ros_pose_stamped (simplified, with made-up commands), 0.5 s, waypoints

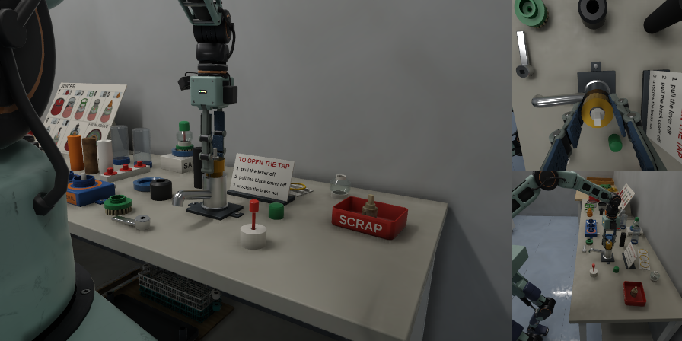R 552 357 118, 0 1 -100, 92 38 0, 44. Camera 11 -234 299, 73 63 -25, 66 -76 1
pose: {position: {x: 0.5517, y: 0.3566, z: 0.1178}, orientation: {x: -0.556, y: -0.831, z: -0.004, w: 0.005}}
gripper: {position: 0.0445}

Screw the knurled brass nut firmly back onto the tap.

pose: {position: {x: 0.5548, y: 0.3593, z: 0.1197}, orientation: {x: -0.875, y: -0.484, z: -0.001, w: 0.001}}
gripper: {position: 0.0334}
